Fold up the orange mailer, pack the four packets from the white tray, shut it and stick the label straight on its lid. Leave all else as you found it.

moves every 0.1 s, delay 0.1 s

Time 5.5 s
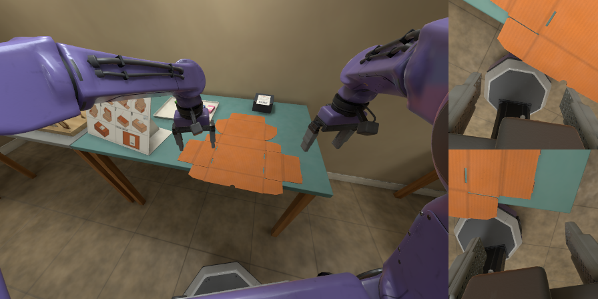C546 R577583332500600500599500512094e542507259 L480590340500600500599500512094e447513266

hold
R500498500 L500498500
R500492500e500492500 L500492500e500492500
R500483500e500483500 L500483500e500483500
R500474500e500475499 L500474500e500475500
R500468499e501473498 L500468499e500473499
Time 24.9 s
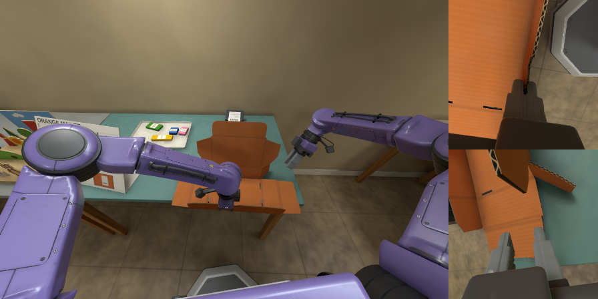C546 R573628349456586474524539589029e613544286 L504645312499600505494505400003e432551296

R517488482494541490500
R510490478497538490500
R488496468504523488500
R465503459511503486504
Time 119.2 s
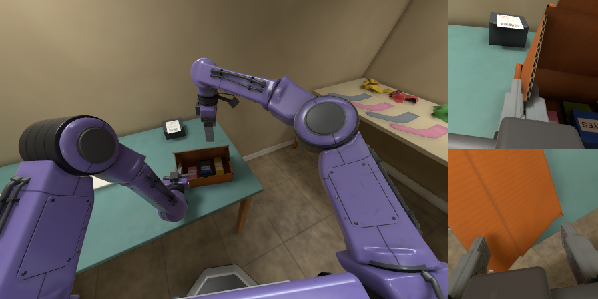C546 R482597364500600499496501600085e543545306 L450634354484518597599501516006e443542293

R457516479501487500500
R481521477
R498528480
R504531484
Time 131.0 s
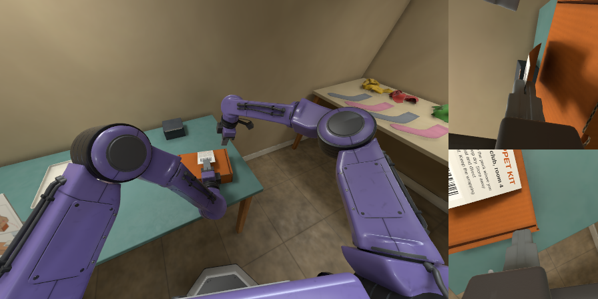C546 R501624378484598512486486598000e566552312 L484629353482512598502599488000e457548293

L503525491e503525508
L501518495
hold
hold
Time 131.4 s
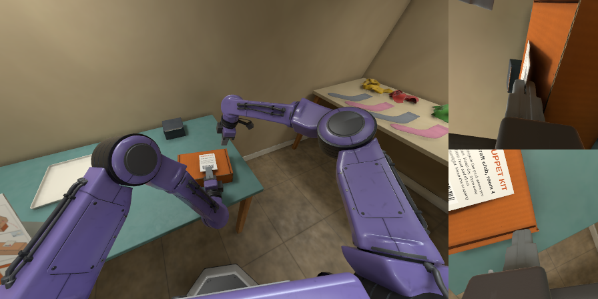C546 R501624378484598512486486598000e566552311 L485636351482512598502599488000e458554295

hold
hold
R478507494500499500500
R456515488500498500500
R438522483500497500500e456516503
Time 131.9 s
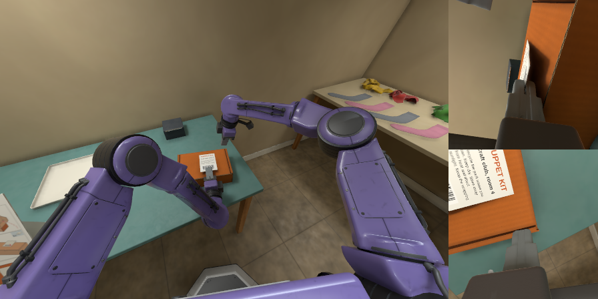C546 R498625377484598511486486598000e561553312 L484636351482512598502599488000e457554295

R440523484e457520502
R457526488500498500500
R478528493
R494525498
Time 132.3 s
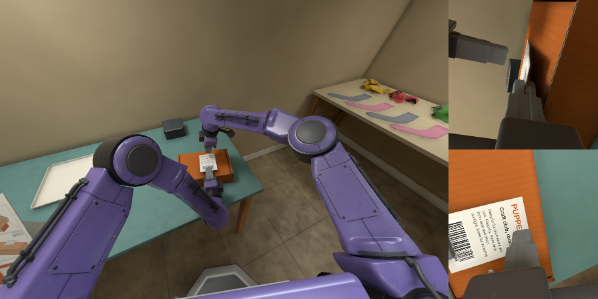C546 R480634372484598511483487598000e550560312 L485636351482513598502599488000e458554295

R499519500 L501500500500500500510
L500499500500500500508
L499498500500500500505
L500498500
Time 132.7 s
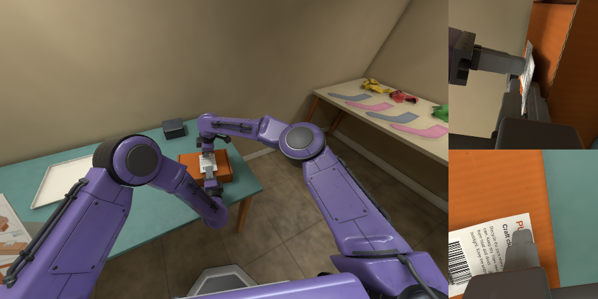C546 R479639372484598511483486598000e548562313 L485636351482512598502599488007e457554296

R500504500 L500497499
L501496490
L503495481
L505495473e510494495
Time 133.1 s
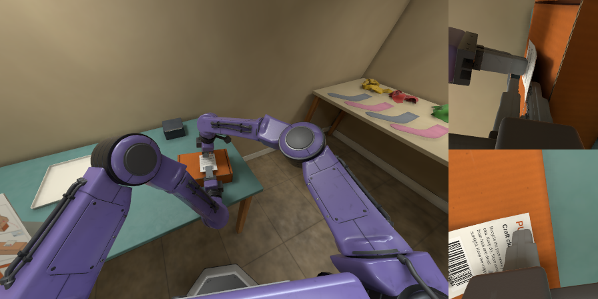C546 R479639372484598511483486598000e548562313 L485635349482512598502599488012e459552295

R500503500 L502494472500500500509e506493496
R500498499 L485485477e492483496
R500493495 L464475483500500500509e477470493
R502490482 L448467487e465461490
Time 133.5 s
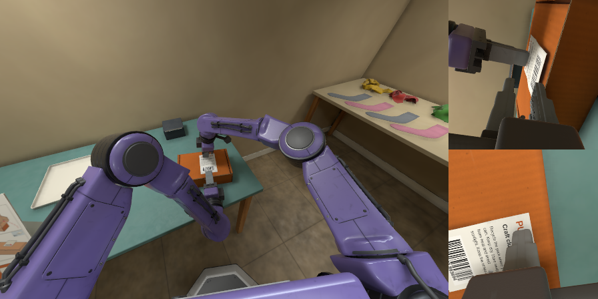C546 R479639371484598511483486598000e549561313 L483631340482513598502599487030e457547293

R505489469 L443464487501500500510e461459485
R506497470 L444463487e459459481
R505505480 L448465488e460462477
R502512493 L464476493500499500500
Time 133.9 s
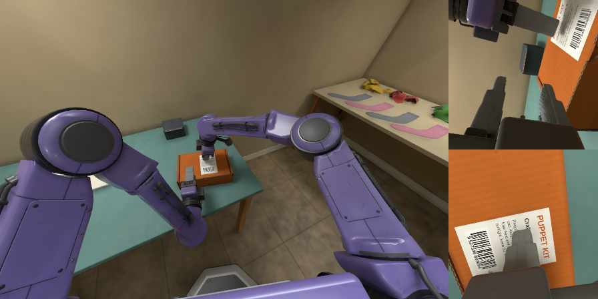C546 R480636363483598511483486597000e554554312 L464619335483512598502599488040e443532287

R500513498 L481489497
R500510500 L495498500
R501503500
R501498499
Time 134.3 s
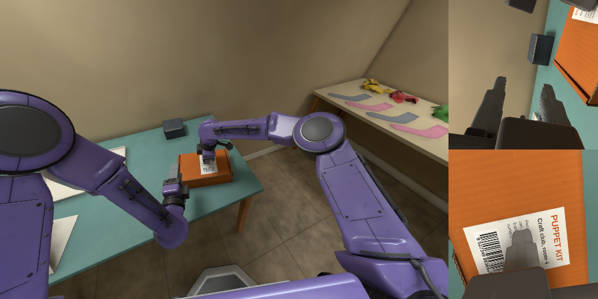C546 R480639362483598511483486598000e554555312 L457614334482512598502599488040e439529284

R502492496
R504489484
R506489471
R505497471
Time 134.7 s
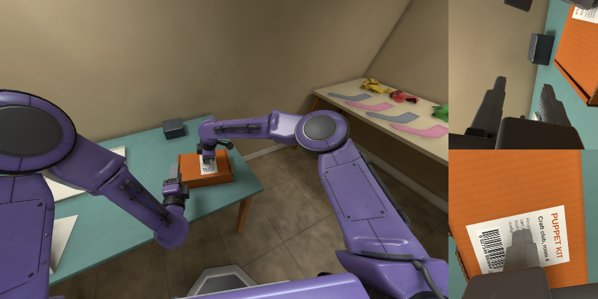C546 R481637358484598511483486598000e557550310 L457615333482512598502599488040e439529284

R503505481
R501512493
R500514498
hold
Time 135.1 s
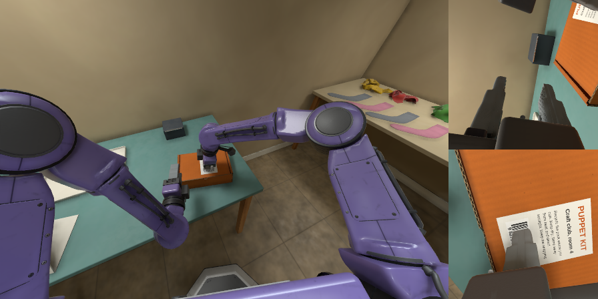C546 R482639352483598511483486598000e558548310 L457614334482512598502599488040e439529284

R501500500500500500510e502502501
R507482500500500500507e510493498
R516463500500500500521e522482493
R538450501e541472487
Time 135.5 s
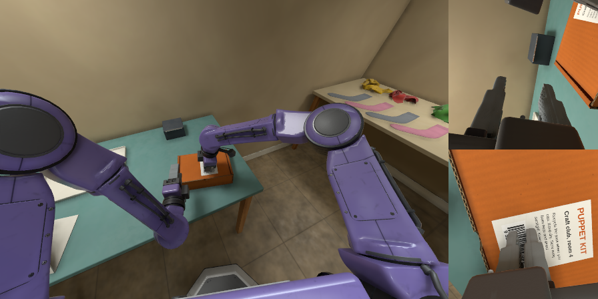C546 R484637352484598511483486598004e561546309 L457615334482512598502599488040e439529284

R559450499500500500525e557472482
R574453499e568476477
R574457500e566483474
R552471500e545491481
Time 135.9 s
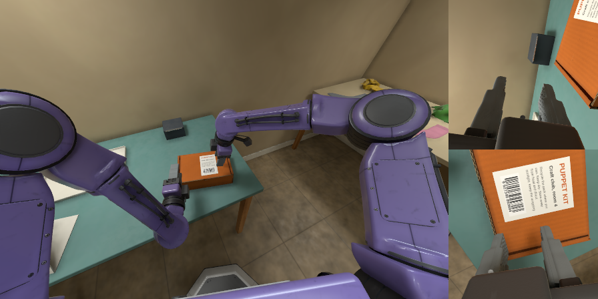C546 R503620352483598512483485597040e582537302 L457614334482512598502599488040e439529284

R526486500
R506497499
hold
hold
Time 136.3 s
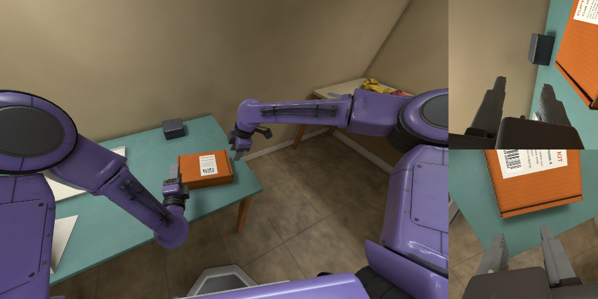C546 R513614352483598511483486598040e588537300 L457615334482512598502599488040e439529284

hold
hold
hold
hold
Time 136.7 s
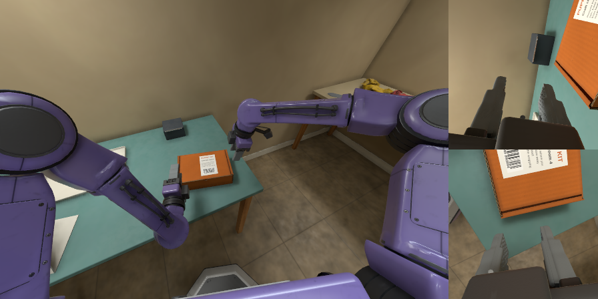C546 R513614352483598511483486598040e587537300 L457615334482512598502599488040e439529284

hold
hold
hold
hold
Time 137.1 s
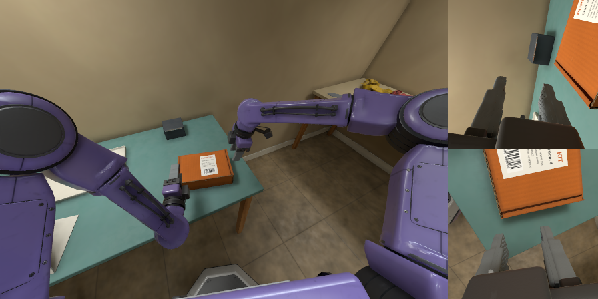C546 R513614352484598511483486598040e588537300 L457615334482512598502599488040e439529284

hold
hold
hold
hold
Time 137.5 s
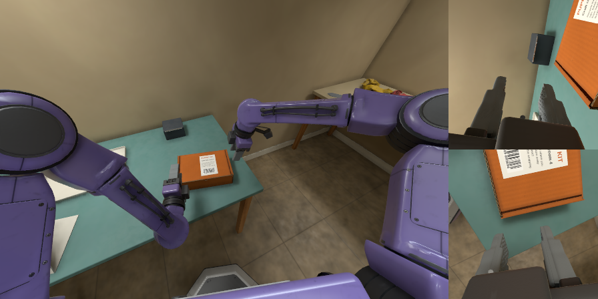C546 R513614352484598511483486598040e588537300 L457615334482512598502599488040e439529284

done
